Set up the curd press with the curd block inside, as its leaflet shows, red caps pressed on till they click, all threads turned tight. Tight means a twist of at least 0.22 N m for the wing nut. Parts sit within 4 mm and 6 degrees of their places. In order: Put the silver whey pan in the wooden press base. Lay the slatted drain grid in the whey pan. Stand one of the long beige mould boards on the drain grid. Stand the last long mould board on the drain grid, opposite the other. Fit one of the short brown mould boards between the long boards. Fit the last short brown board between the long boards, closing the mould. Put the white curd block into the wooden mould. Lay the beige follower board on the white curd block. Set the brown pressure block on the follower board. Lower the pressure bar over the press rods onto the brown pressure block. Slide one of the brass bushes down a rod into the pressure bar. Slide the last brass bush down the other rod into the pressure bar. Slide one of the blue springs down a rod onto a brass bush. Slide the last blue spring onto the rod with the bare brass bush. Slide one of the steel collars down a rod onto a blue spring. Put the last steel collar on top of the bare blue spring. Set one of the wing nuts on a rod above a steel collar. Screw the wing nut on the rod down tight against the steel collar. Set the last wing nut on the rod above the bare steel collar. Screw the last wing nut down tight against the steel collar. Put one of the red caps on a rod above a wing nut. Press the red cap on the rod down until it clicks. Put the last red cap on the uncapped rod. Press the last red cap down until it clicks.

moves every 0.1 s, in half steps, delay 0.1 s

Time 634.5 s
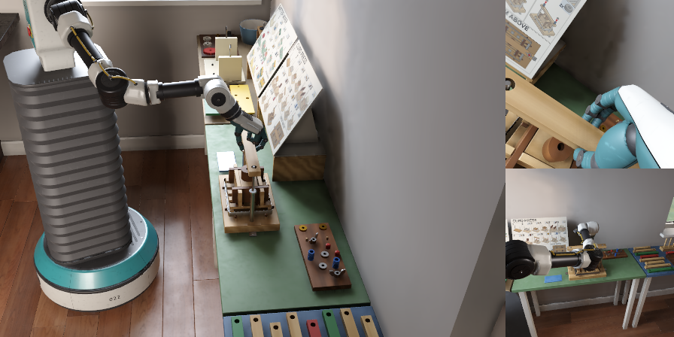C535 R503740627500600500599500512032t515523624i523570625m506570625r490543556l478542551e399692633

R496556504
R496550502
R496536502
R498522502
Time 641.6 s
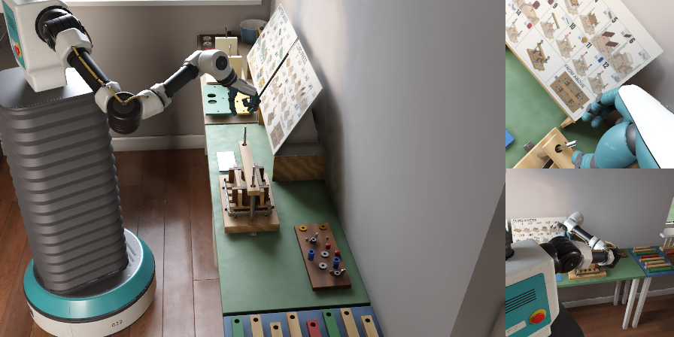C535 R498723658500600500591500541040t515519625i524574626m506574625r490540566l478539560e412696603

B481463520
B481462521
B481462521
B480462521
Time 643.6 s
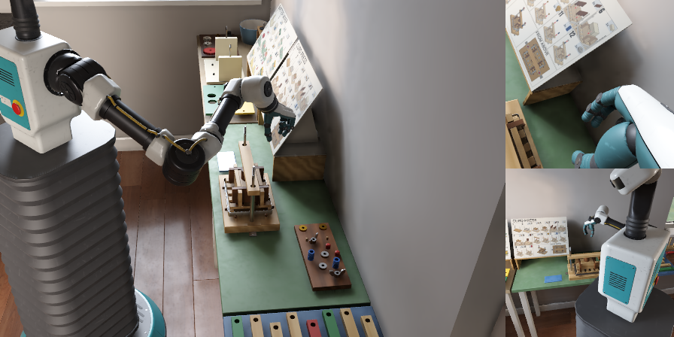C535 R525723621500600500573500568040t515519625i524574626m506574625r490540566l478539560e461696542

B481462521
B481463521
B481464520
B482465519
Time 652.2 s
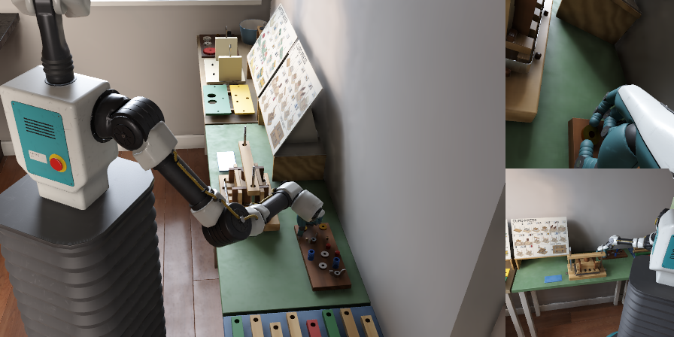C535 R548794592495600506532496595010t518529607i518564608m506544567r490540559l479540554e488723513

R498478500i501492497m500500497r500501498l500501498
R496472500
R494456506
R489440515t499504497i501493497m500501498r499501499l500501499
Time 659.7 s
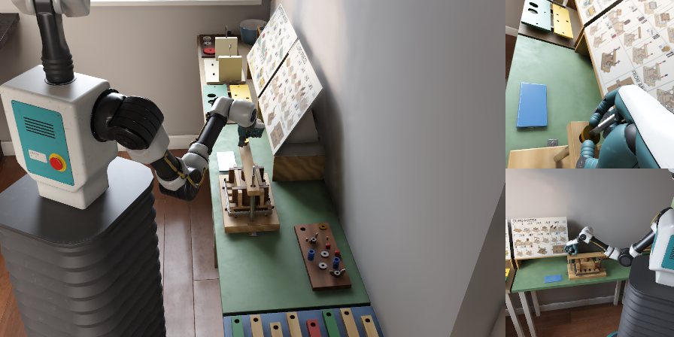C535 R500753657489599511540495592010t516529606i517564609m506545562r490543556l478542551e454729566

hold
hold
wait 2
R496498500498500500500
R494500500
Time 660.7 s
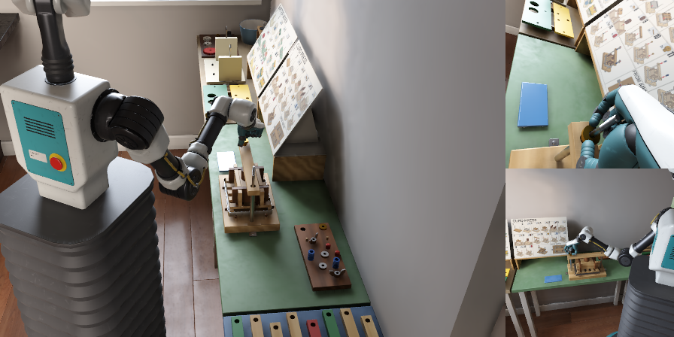C535 R499753657489599510540495592010t516529606i517564609m506545562r490543556l478542551e454729566

hold
R498496498
hold
hold
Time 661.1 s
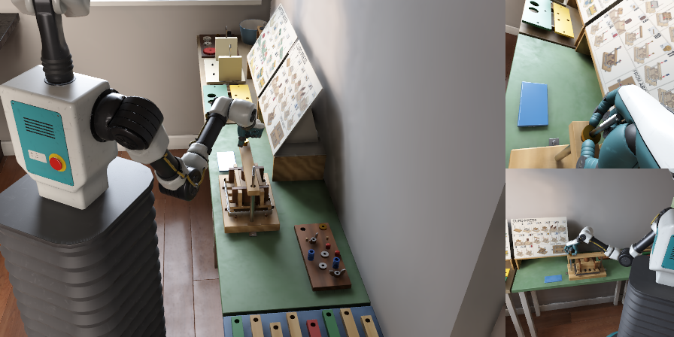C535 R499753657489599510540495592010t516530606i517564609m506545562r490543556l478542551e454729566

hold
hold
hold
R496490500
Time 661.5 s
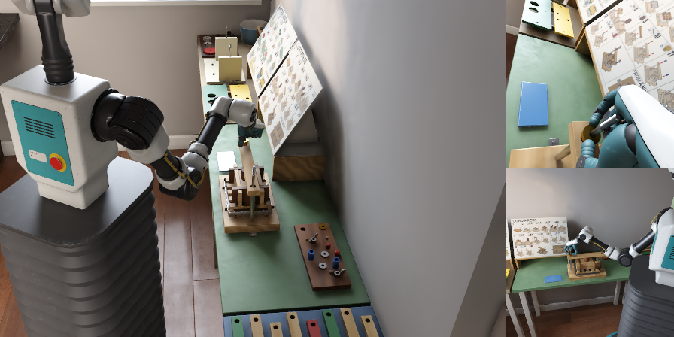C535 R499753657489599510540495592010t516530606i517564609m506545562r490543556l478542551e454729566

R498486500
hold
R498492498
hold
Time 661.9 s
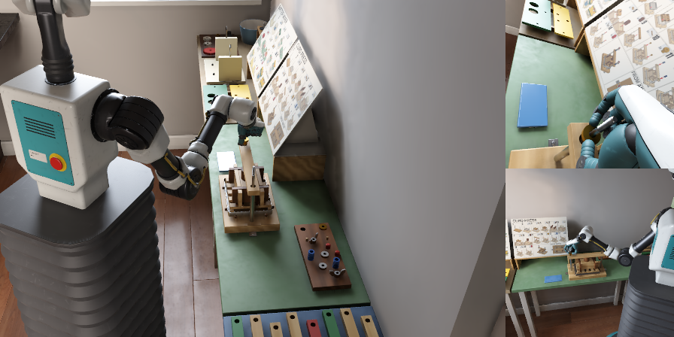C535 R499751657489599510540496592010t516530606i517564609m506545562r490543556l478542551e454729567

hold
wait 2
R498498498502500502500
hold
R496498498502500504500
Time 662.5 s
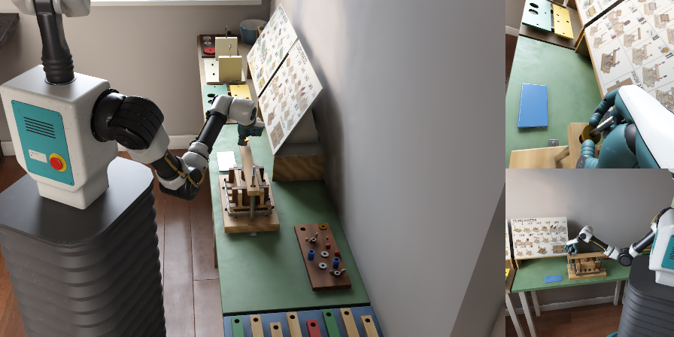C535 R499751657488599510540495592010t516530606i517564609m506545562r490543556l478542551e454729566

hold
R496498498502500504500
hold
R496500498502500502500
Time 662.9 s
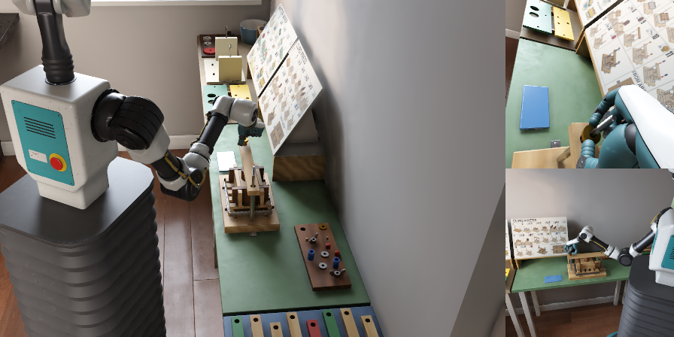C535 R499752657486598512540495592010t516530606i517564609m506545562r490543556l478542551e455729565

R496502498
R496504498
R496506498
R496508498
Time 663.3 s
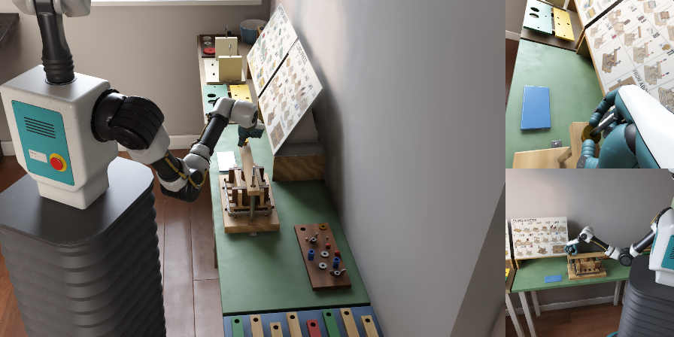C535 R499753657485598512540495592010t516530606i517565609m506545562r490543556l478542551e455729565

hold
hold
R498498500
hold
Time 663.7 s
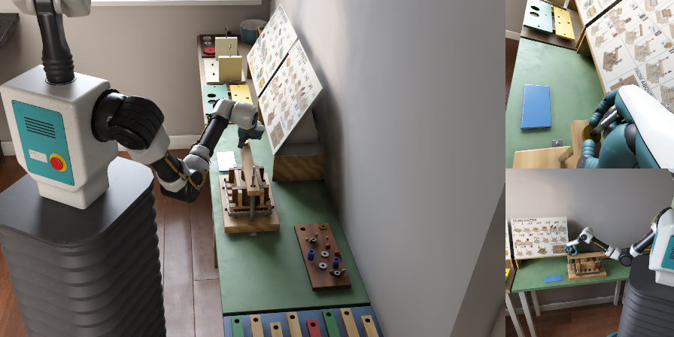C535 R499754657485598512540495592010t516530606i517565609m506545562r490543556l478542551e455730565

hold
R496500498502500500500t501503498
R496504498504500500500
R498506498506500500500
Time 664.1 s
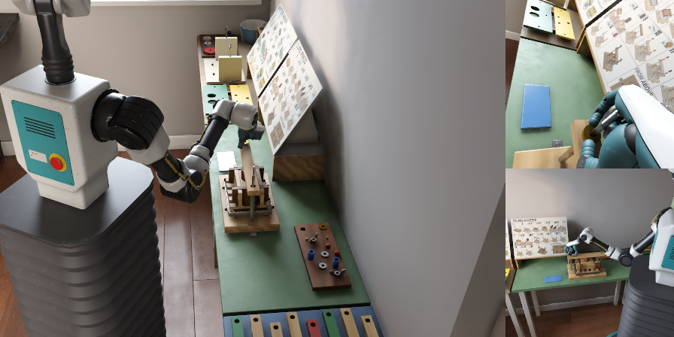C535 R499754657485598513540494592010t516530606i517565609m506545562r490543556l478542551e455730564

R498506498t501502499i501494497
R496502498504500500500t500501499i500498499
Rt499499500i500501500
Rt499496501i500504500
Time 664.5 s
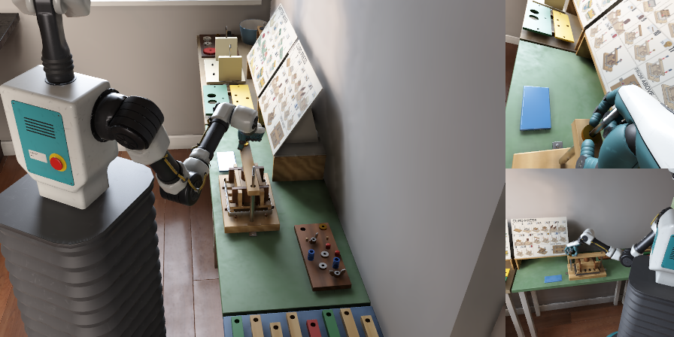C535 R499756657485598516540491591010t516530606i517565609m506545562r490543556l478542551e455731563

Rt499496500
hold
hold
R498500498t500498500
hold
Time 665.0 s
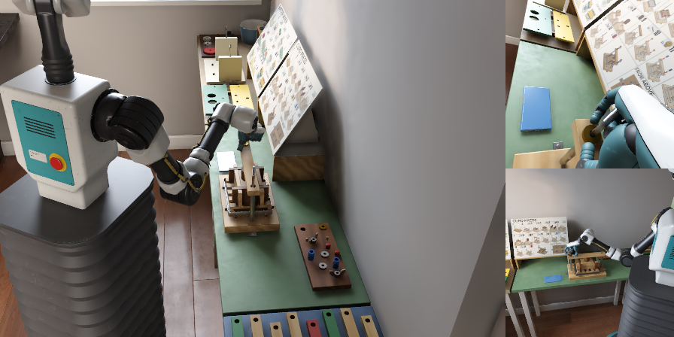C535 R499756657485598516540491591016t516526605i517568609m506545562r490543556l478542551e455731563

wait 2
R496478498t499499501
R496454498
R496424500t500501501i499501500m500499503r500498502l500499502
R498410500t502501500i500500499m500499506r500499504l500499503
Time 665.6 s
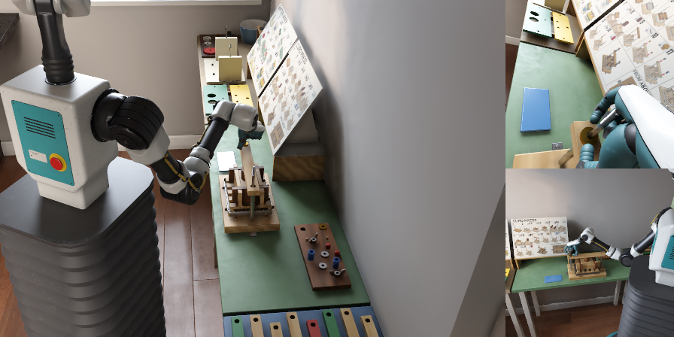C535 R499750657485598516540491591017t515525606i517568609m506545562r490543556l478542551e455730564

R498400500i500500499r500498507l501497504
R504406494498502500500t501497500i500503499m500500506l501499505
R530442468498508498500m500500506r500500504
R558484440498514498500m500500505r500500502l500500503
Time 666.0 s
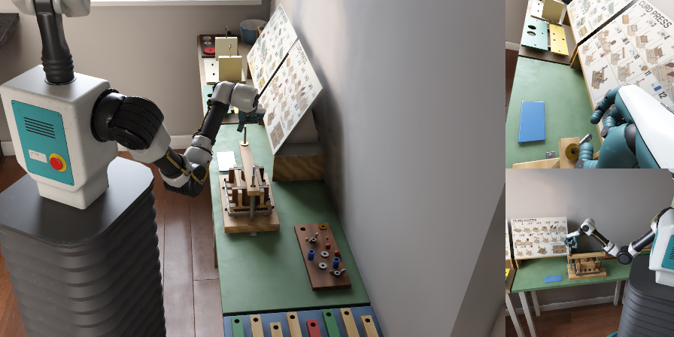C535 R499735657485598516540491591016t517525606i517569608m506544569r490541562l479539555e458726568

R573522421496518498500r500500502
R575534421498520496500m500500502l500500502
R573544425498520496500m500500501r500500502
R569548427496518496500r500499501
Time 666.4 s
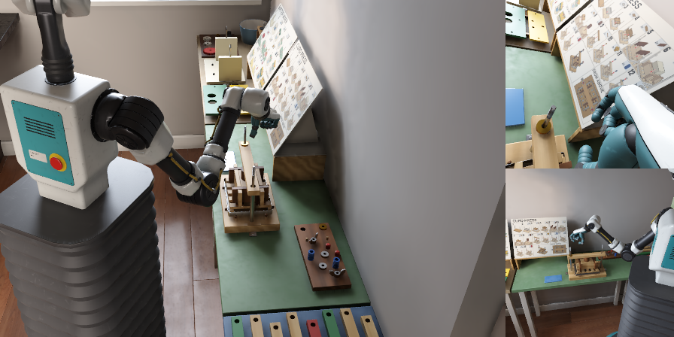C535 R513736643489598515550492586020t517522606i517572608m506544574r490541565l478539558e468729556

R569552427496520498500r500499501
R567554429496520498500
R569558429496520496500
R567558429498520496500
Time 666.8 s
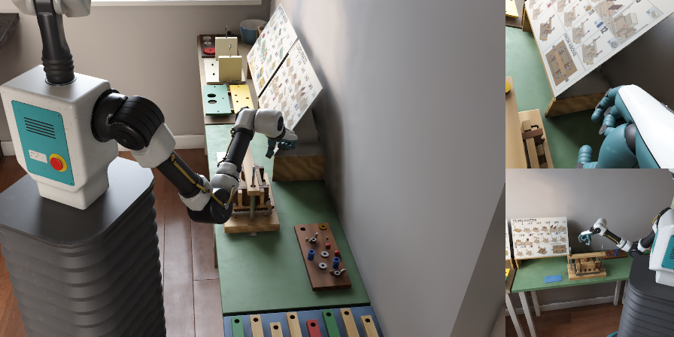C535 R527747629492599514561493579020t517522606i517572608m506544574r490540566l478539559e477730539

R565562429498520496500
R565562431496520498500
R565564433496520498500
R566564435496520498500
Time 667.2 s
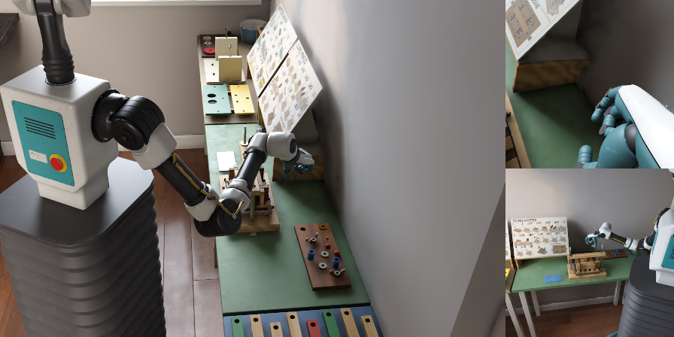C535 R541760615496599513571494570020t517522606i517572608m506544574r490540566l478539559e482728526

R564568435496520496500
R562568438496518496500
R558568440496518498500
R550564446496518498500
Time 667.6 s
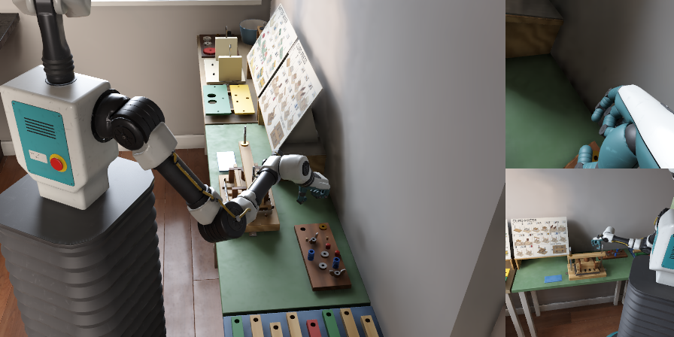C535 R555773602498599510580495560020t517522606i517572608m506544574r490540566l478539559e485726520

R537550459498514498500
R524534474498510498500
R511514487
R502504496
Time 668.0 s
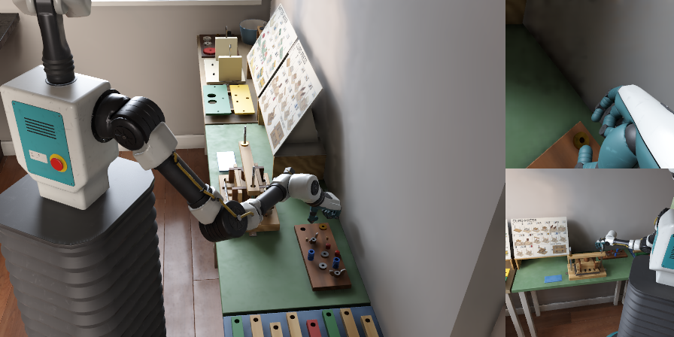C535 R563784594499600509585496552020t517522606i517572608m506544574r490540566l478539559e486726521

hold
hold
R498496500
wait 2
R500496502
hold
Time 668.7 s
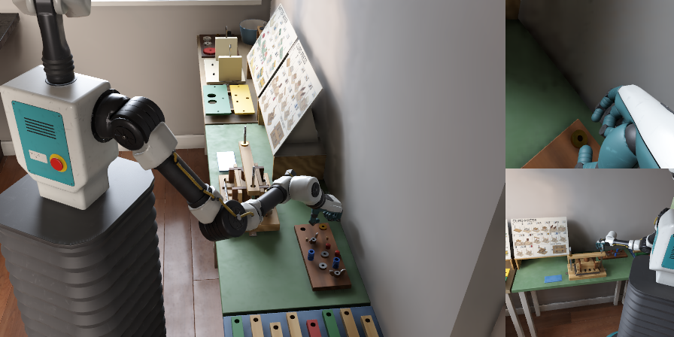C535 R564785593500600508586496551020t517522606i517572608m506544574r490540566l478539559e485726521

hold
hold
R498510500
R498524502
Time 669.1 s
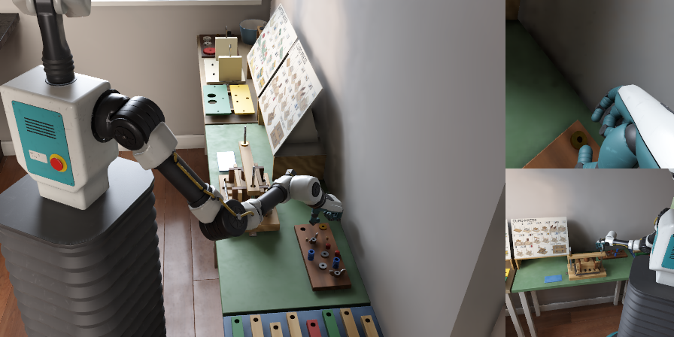C535 R564785593500600508586496551020t517522606i517572608m506544574r490540566l478539559e485726522

R498532504
R500528504
R500524502
R498520500
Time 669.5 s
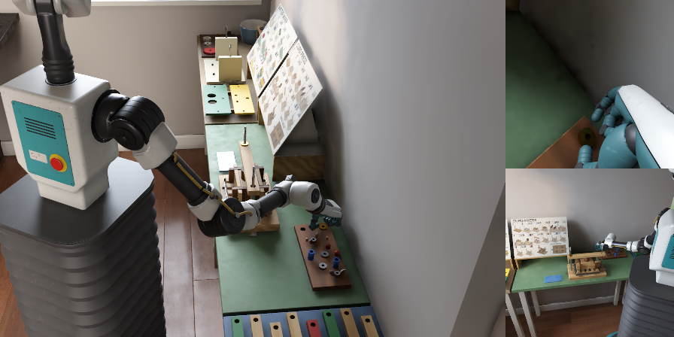C535 R565792594500600508586496551020t517522606i517572608m506544574r490540566l478539559e484727525

R498510500500500498500
hold
hold
hold
